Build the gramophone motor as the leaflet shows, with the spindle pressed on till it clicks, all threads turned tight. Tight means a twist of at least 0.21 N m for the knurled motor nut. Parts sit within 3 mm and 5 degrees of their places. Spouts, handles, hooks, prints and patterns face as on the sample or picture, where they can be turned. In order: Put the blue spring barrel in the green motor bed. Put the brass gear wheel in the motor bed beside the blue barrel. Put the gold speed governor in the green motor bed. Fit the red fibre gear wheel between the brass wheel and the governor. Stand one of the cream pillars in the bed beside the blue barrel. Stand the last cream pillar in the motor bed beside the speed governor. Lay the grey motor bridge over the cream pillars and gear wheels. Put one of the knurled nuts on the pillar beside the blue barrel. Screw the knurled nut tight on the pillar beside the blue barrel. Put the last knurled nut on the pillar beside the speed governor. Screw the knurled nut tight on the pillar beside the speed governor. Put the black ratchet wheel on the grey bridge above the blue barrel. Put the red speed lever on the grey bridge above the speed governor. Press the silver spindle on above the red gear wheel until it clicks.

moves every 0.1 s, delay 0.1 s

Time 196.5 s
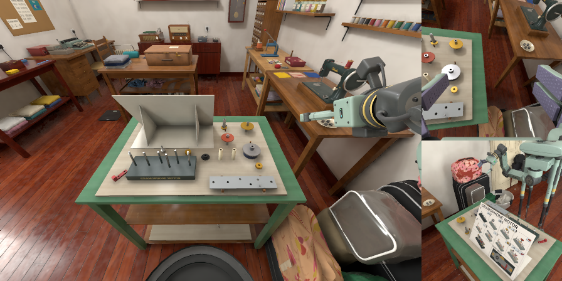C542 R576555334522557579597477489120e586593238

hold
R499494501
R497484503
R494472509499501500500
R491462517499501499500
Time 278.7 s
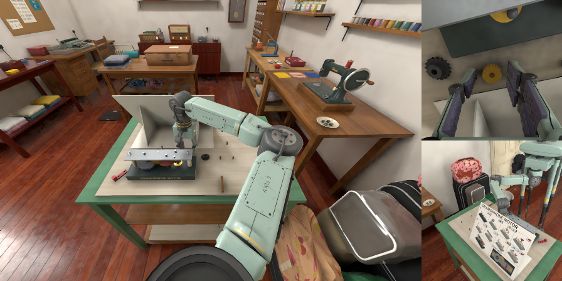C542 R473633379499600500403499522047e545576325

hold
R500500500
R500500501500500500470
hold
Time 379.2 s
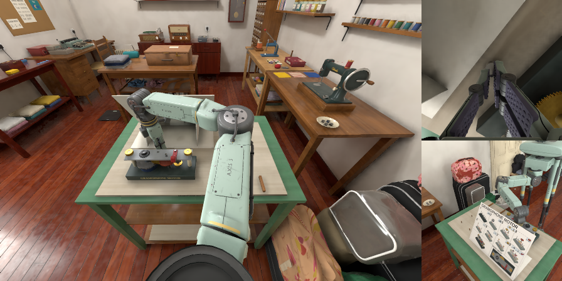C542 R441629381505600504564500423006e517566335

R500492500
R500486500
R500483500
R500484500
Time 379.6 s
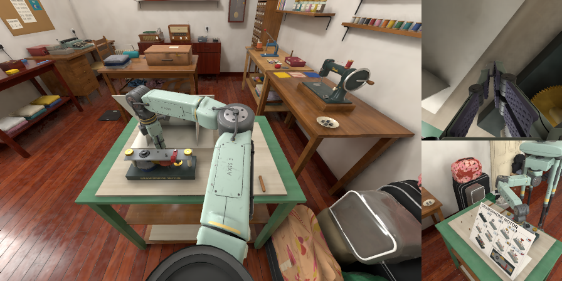C542 R441625381505600504564500423006e517564335

R500490500
hold
hold
R500493497501498500500
R501484492502495501500
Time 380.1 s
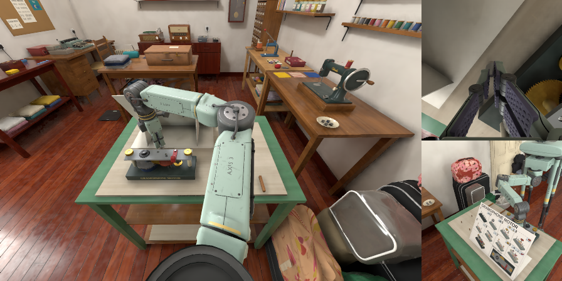C542 R441622381505600504564500423006e517562334

R502474488504492501500
R504469485505488500500
R506466483505485500500
R509468481504484500500
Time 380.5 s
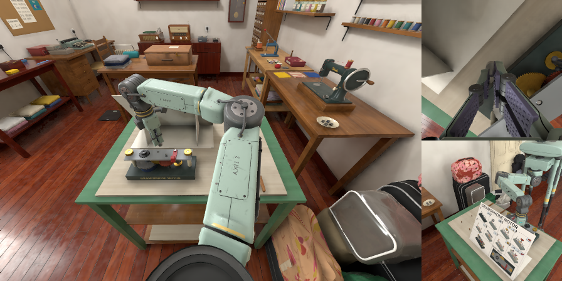C542 R442611375504599512574505433006e523555331

R513472479502484499500
R516476476500483498500
R518483474498483498500
R520488471496483498500e523501490
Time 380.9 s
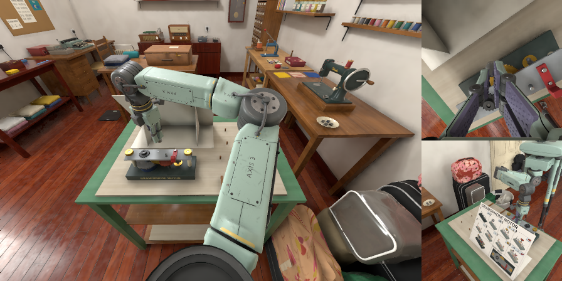C542 R447600366501599515588506453006e532550326

R519495470495484498500
R516500471494486498500
R512504477495489498500
R508505484496493499500
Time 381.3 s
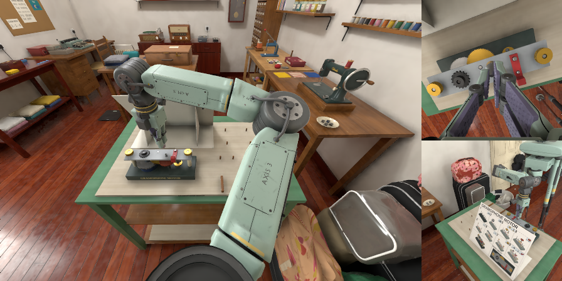C542 R455598354501600509596502473006e540552322

R504504491
hold
hold
hold
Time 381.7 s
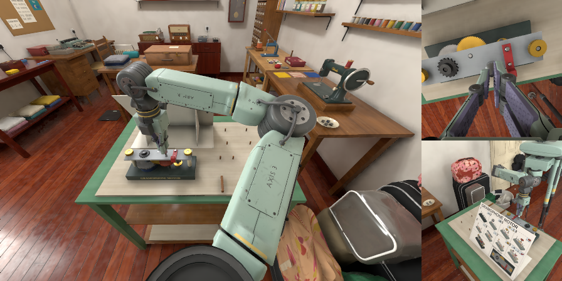C542 R456599351501600507597500477006e541553322

R500505501
R500509501
R500509500
R501507500
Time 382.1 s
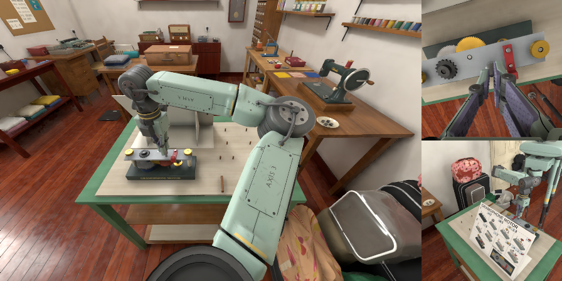C542 R456602351501600507597500477006e541554322

R501506500
R500507500
R499507500
R500507500
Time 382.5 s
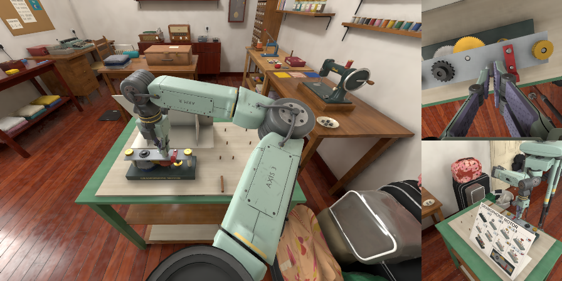C542 R456604351501600507597500477006e542555322

R500508500
R500511500
R500514500
R500516500
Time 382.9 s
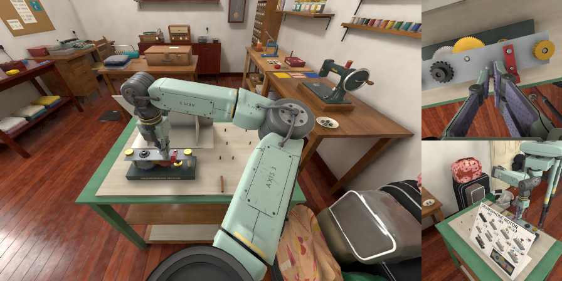C542 R456605352501600509597501477006e542555323

hold
R500516501
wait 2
R500507501
R500500501
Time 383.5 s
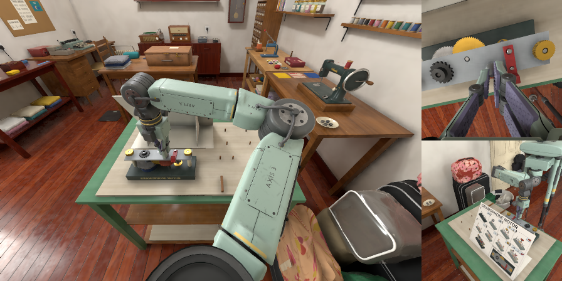C542 R456605352501600509597501477006e542555323

R499499500
hold
hold
R500499500500500500511
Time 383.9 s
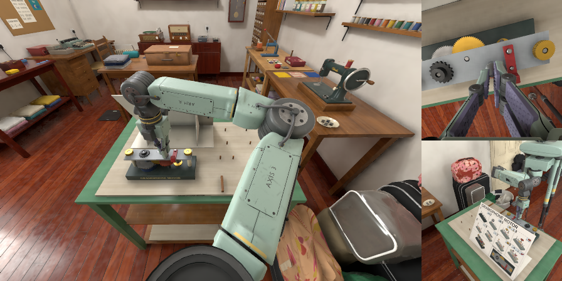C542 R456605351502600507597500477006e542555322

hold
hold
hold
hold
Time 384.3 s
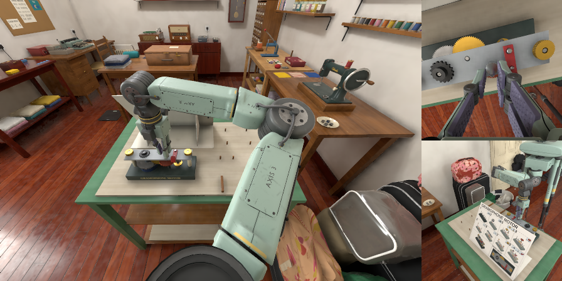C542 R456605351502600507597500477017e542555322

hold
R500490500
R500477500500500500540
R501462497501499502540e500488495
R502453493501499503540
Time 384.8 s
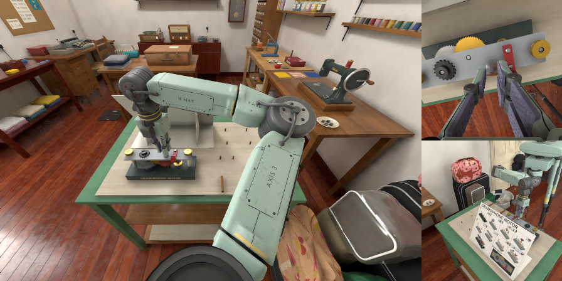C542 R456596351501600507597501477023e541552321

R504448491500500502540
R504450491500500500540
R502462492499500498540
R501475495499500497532
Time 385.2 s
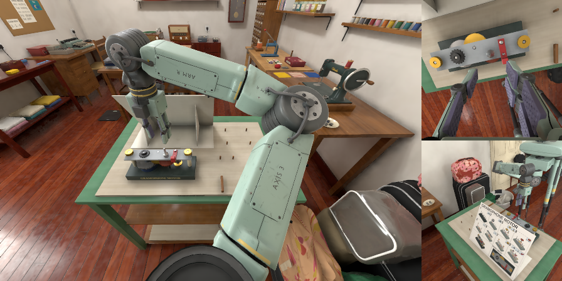C542 R458578347499600508597503478052e540543317

R501489498
hold
hold
hold
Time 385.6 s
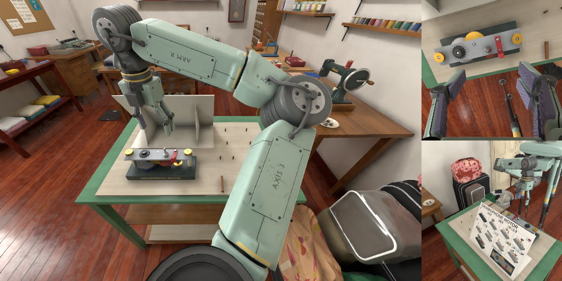C542 R458573346501600507597500477080e539541317

hold
hold
hold
hold
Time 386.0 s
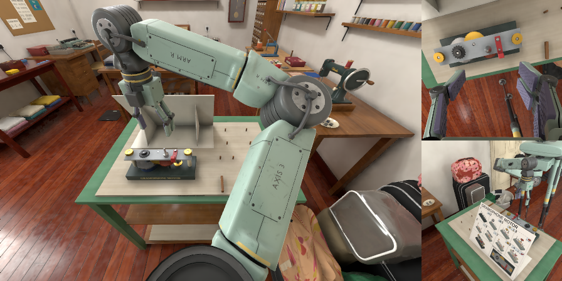C542 R458573346501600507597500477080e539541317

hold
hold
hold
hold
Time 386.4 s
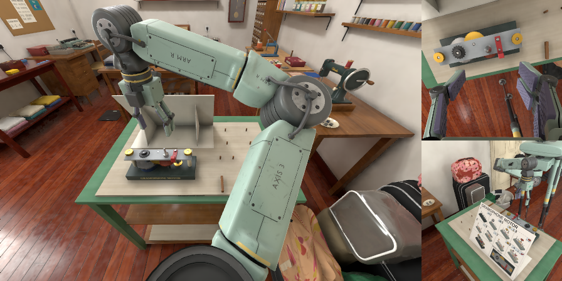C542 R458573346501600507597500477080e539541317

done
